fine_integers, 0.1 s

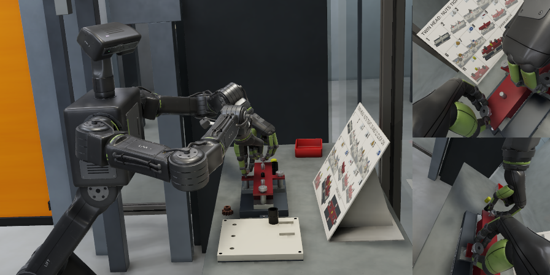R 436 3 99, 1 1 -100, 30 96 1, 17, tips 15 31 124, 24 64 126, 6 63 125, -10 43 56, -22 42 51. L 486 130 101, 0 0 -100, -96 29 0, 17, tips 15 -31 124, 24 -63 126, 6 -62 125, -10 -43 56, -22 -42 51. Base. Camera 525 -1689 703, -12 95 -28, 99 10 -7
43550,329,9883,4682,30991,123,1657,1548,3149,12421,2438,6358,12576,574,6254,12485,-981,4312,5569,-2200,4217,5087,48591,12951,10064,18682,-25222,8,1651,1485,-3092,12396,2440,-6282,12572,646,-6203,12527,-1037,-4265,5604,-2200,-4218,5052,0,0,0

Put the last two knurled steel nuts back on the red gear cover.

43580,302,9499,2387,31315,171,162,1713,4518,12020,2218,5526,12258,573,5772,12301,-995,4245,5592,-2146,4175,5096,48641,12901,9657,20556,-23825,7,184,1588,-4510,12025,2321,-5594,12370,593,-5508,12305,-1066,-4241,5605,-2158,-4219,5033,-1,-4,2
